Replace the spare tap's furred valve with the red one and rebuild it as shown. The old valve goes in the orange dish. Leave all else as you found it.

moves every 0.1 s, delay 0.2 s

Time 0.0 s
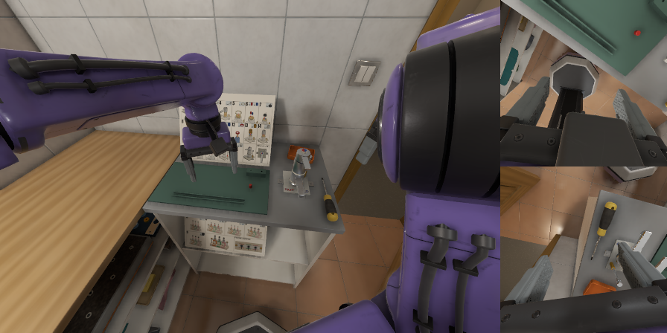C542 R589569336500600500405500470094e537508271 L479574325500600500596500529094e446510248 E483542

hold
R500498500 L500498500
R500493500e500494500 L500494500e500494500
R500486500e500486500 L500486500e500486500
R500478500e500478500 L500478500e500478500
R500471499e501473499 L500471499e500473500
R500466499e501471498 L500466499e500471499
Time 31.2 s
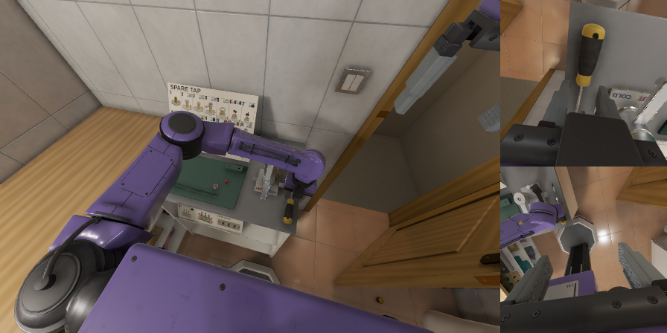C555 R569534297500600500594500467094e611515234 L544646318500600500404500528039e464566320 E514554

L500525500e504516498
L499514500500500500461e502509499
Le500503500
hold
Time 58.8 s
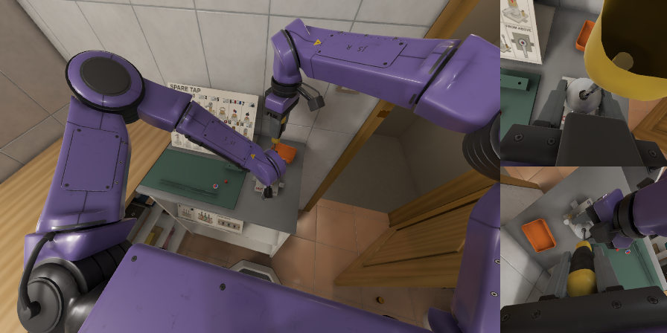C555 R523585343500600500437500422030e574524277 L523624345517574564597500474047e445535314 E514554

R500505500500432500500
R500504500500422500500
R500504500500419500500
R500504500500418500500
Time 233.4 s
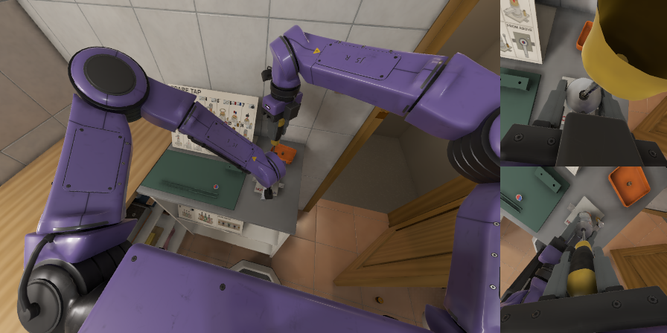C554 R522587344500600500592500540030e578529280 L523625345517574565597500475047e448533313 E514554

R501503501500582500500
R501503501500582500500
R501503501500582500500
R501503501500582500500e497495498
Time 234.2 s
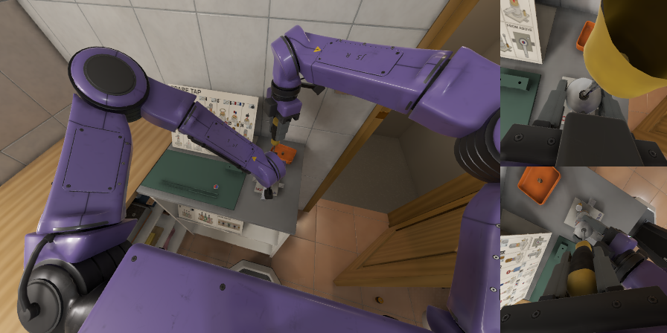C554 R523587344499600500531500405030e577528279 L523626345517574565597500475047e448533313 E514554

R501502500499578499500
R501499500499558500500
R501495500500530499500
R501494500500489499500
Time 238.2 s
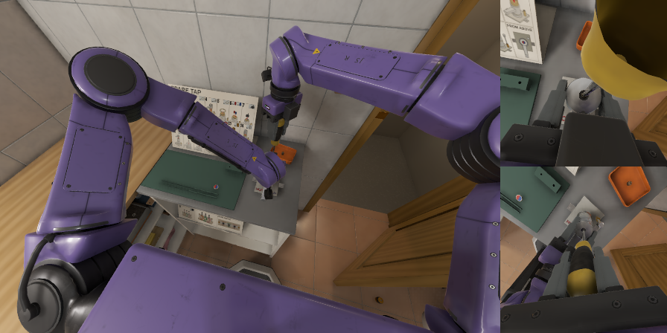C554 R522587344500600500587500550030e578530281 L523626345517574565597500475047e448533313 E514554

R501503501500582500500
R501503501500582500500e498496498
R501503501500583499500
R501503501500583499500
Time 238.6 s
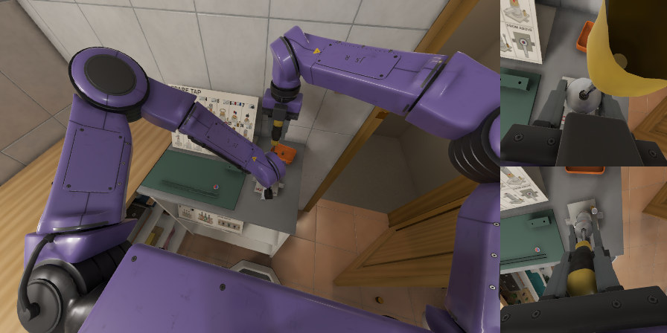C554 R523587344499600500593500464030e578530280 L523626345517574565597500475047e448533313 E514554

R501503500500583499500
R501503500500583499500
R501503500500583499500
R501503500500583500500
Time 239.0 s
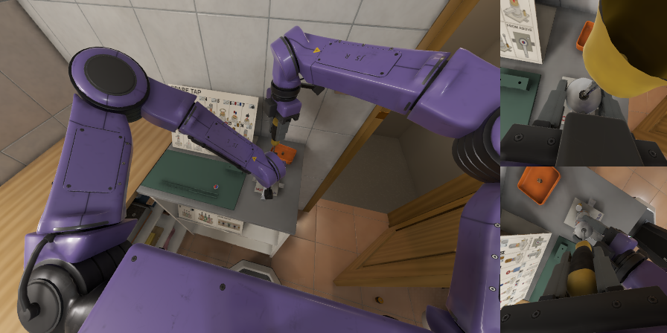C554 R523587344500600500531500405030e577528280 L523626345517574565597500475047e448533313 E514554

R501503500499578500500e496495497
R501503500500558500500
hold
R500503500500514499500
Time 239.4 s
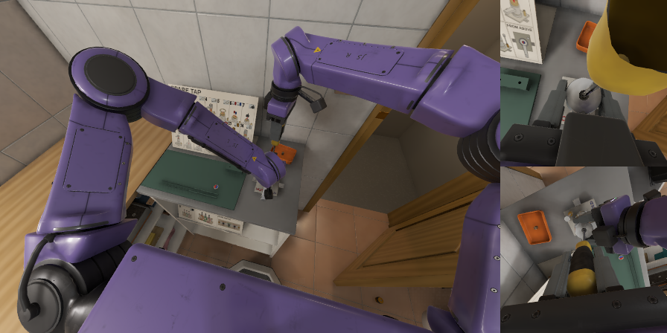C554 R523587343499600500447500415030e577527279 L523626345517574565597500475047e448533313 E514554

hold
hold
hold
R501499500
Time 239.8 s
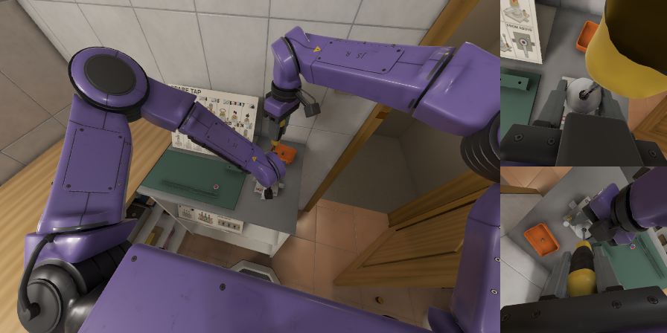C555 R523587343499600500432500427030e576526278 L523626345517574565597500475047e448533313 E514554

R501495500500497499500
R501494501500476499500
R501494501500452499500
R500497500500431500500
R499499500500422500500
R499500501500419500500
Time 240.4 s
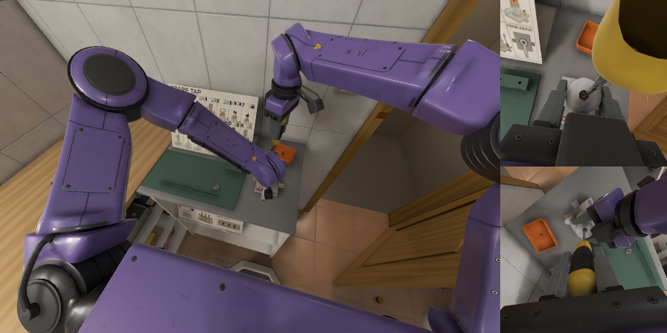C555 R523586343500600500455500411030e576526278 L523625345517574565597500475047e448533313 E514554

R499500501500419500500
R499500501500419500500
R499500500501419500500
R499500500501419500500
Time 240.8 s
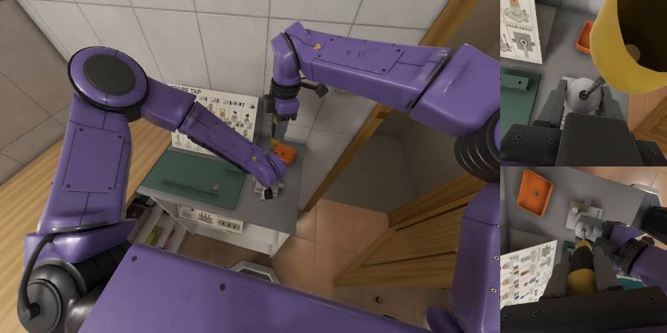C555 R523586344500600500540500408030e576528279 L523626345517574565597500475047e448533313 E514554

R499500499501418500500
R500500499500418500500
R499499499500418500500
R499499499500419500500
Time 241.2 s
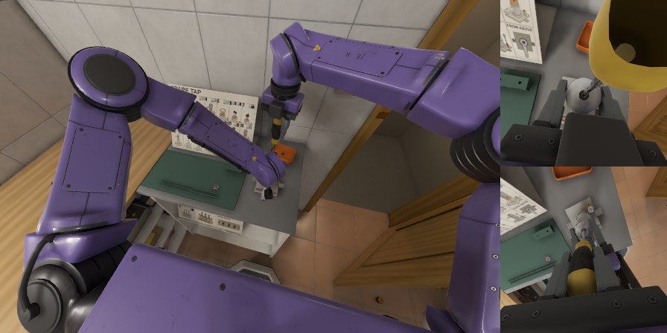C555 R523586344500600500593500462030e577529280 L523626345517574565597500475047e448533313 E514554

R499499499500419500500
R500500499500419500500
R500500499500418500500e501500500
R500500499500418500500
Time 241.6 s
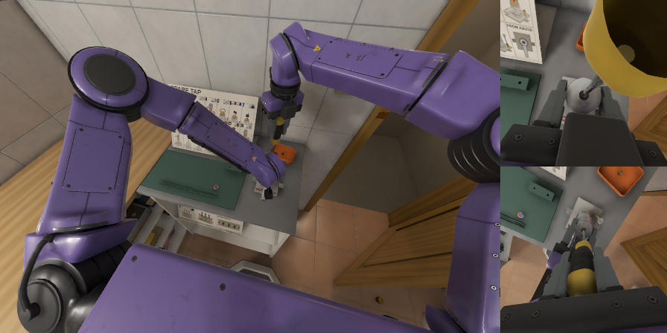C555 R522586343500600500588500548030e578530280 L523626345517574565597500475047e448533313 E514554

R500500499500418500500
R500500499500418500500
R501500499500418500500
R501499499500419500500
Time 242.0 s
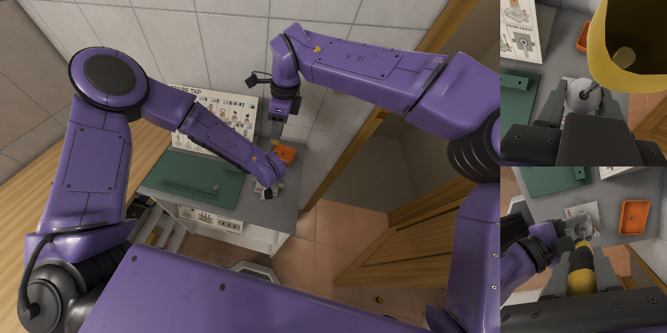C555 R522586343500600500518500598030e578530280 L523626345517574565597500475047e448533313 E514554

R501500499500423500500
R501504499500443500500
R500508500500471500500
R500507500500511500500
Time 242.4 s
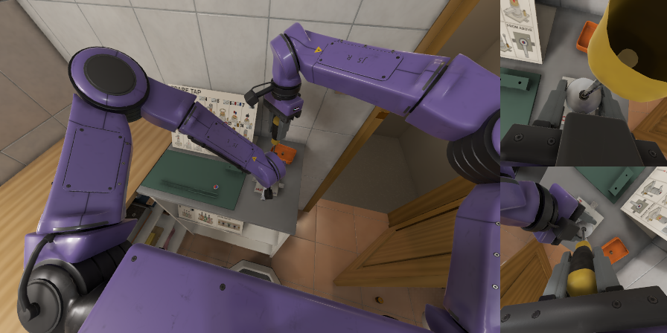C555 R523586343500600500435500576030e579531281 L523626345517574565597500475047e448533313 E514554

R499505500500545500500
R499504500499568500500
R499503501499578500500e497498499
R500503501499582500500
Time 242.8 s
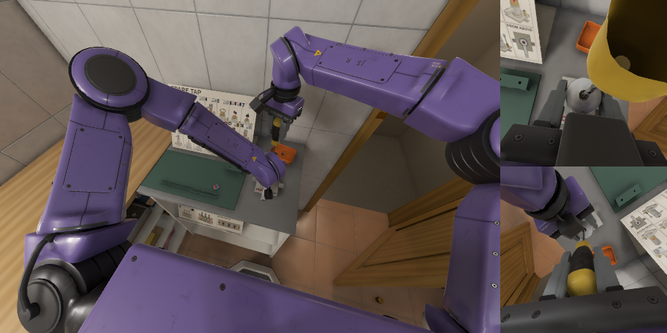C555 R523588343500600500435500576030e579532281 L523626345517574565597500475047e448533313 E514554

R500503501500583500500
R500503501500583500500
R500503501500583500500
R500503501500582500500
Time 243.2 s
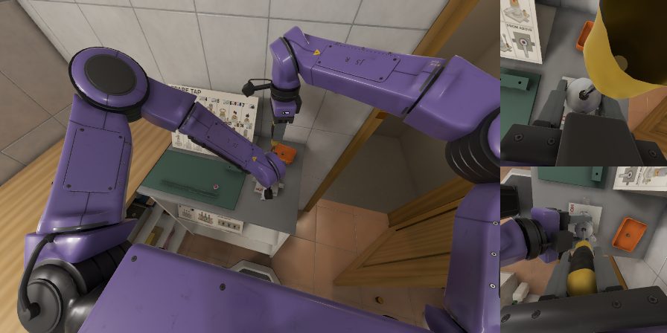C555 R522588343500600500505500600030e579531281 L523626345517574565597500475047e448533313 E514554

R500503501500583500500
R500503501500582499500
R500503501500583499500e497497499
R500503501500583500500
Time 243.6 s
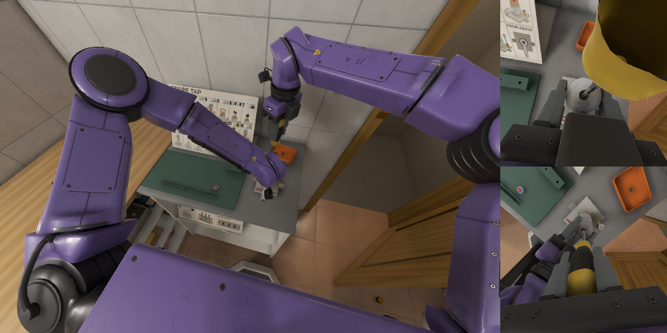C554 R522588343499600500581500559030e579531281 L523626345517574565597500475047e448533313 E514554

R501503501500583500500
R501503501500583500500
R501503501500582500500e497496498
R501503501499583500500
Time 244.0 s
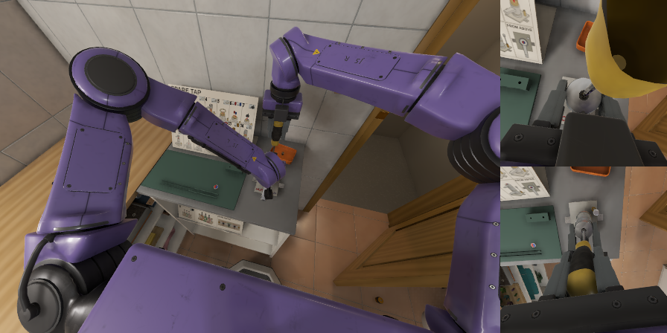C554 R523588344500600500597500475030e578530280 L523626345517574565597500475047e448533313 E514554

R501503501499583499500
R501503500500583499500
R501503500500583499500
R501503499500582499500
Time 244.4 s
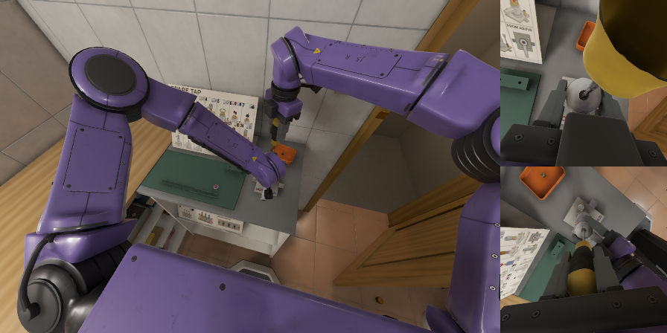C554 R523588344499600500531500405030e577528280 L523626345517574565597500475047e448533313 E514554

R501503500500578500500
R501499500500558500500
R501495500500530500500
R501494501500490499500
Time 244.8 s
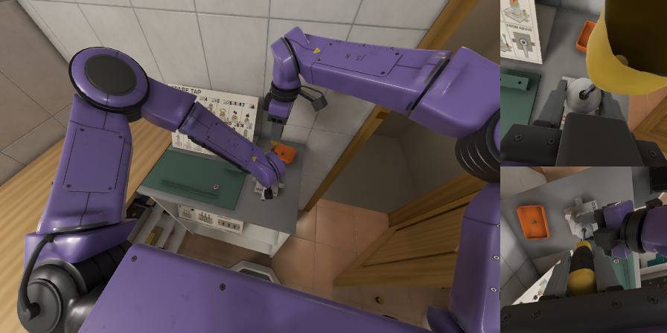C554 R523588343499600500456500410030e577527279 L523626345517574565597500475047e448533313 E514554

R500495501500456499500
R500497500500433499500
R499499500500423500500
R500499501500419500500
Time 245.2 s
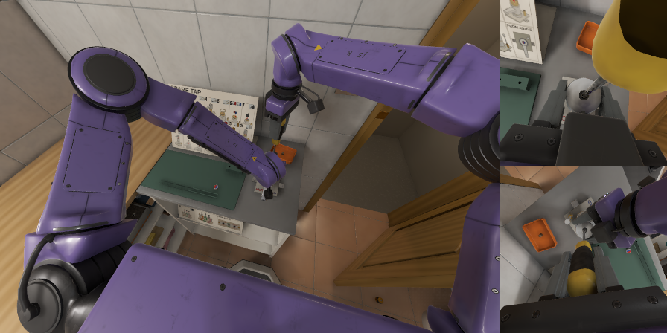C555 R523586343500600500447500415030e576527278 L523626345517574565597500475047e448533313 E514554

R499500501500418500500e501502501
R499500500501418500500
R499500500501419500500
R499500500500419500500
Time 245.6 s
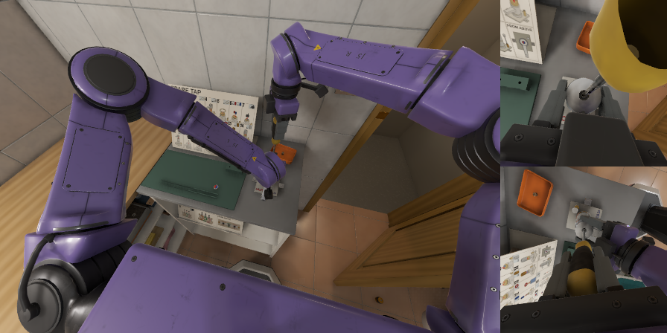C555 R523586344500600500540500408030e577528279 L523626345517574565597500475047e448533313 E514554

R499500500500419500500
R499500500500418500500
R499499499500418500500
R500499499500418500500
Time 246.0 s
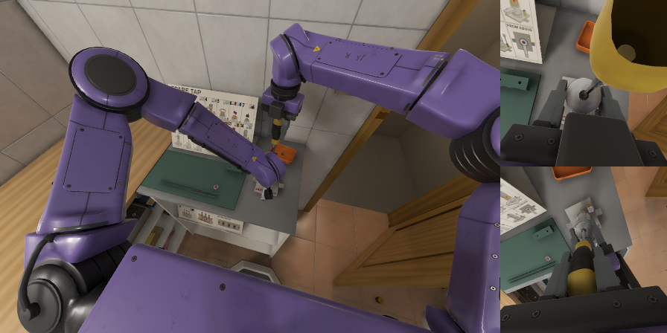C555 R523587344500600500593500462030e577529280 L523626345517574565597500475047e448533313 E514554

R500499499500419500500
R500500499500419500500
R500500499500419500500
R500500499500418500500
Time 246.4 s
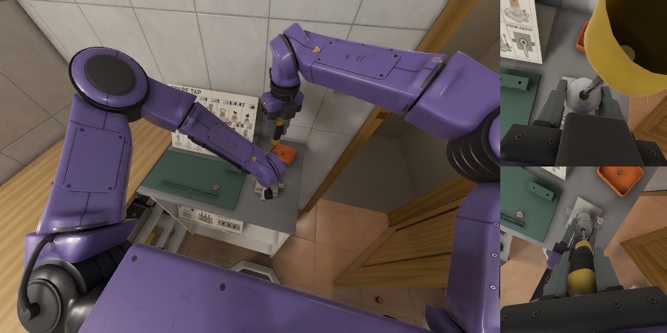C555 R522586343500600500582500558030e578530280 L523626345517574565597500475047e448533313 E514554

R500500499500418500500
R500500499500418500500
R500500499500418500500
R501499499500418500500
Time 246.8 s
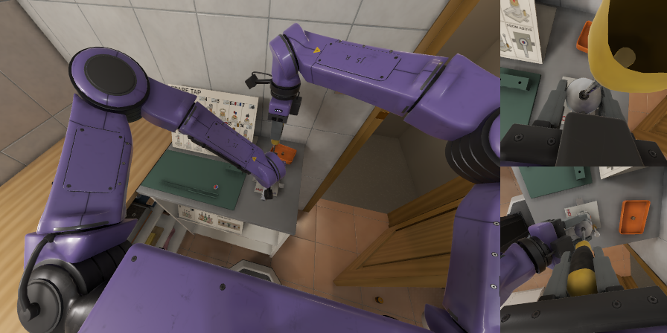C555 R522586343500600500507500600030e579531281 L523626345517574565597500475047e448533313 E514554

R501499499500423500500
R501499499500443500500
hold
R500500500500487500500
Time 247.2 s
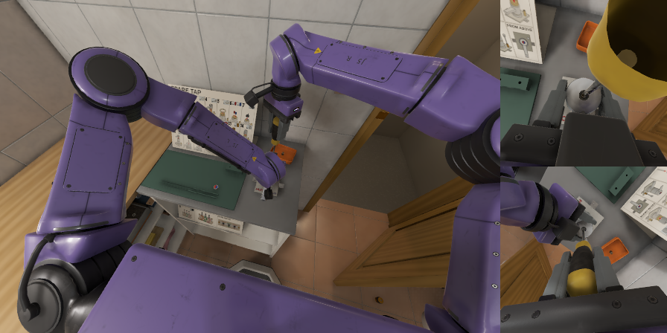C555 R523586343500600500435500576030e579531281 L523626345517574565597500475047e448533313 E514554

hold
hold
hold
R500507500
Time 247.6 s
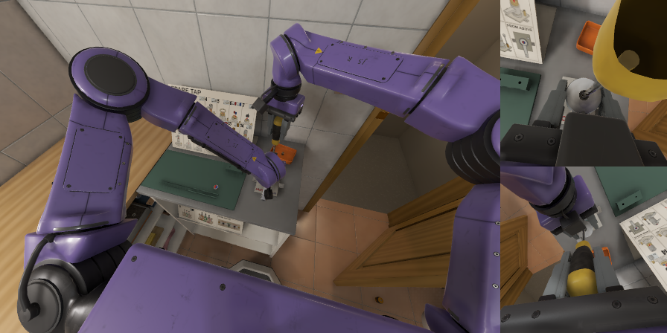C555 R523586343500600500416500555030e580532281 L523626345517574565597500475047e448533313 E514554

R500513499500504500500
R500514500500524500500e501503501
R500510500500548500500e499501500
R499510500499569500500e498501500
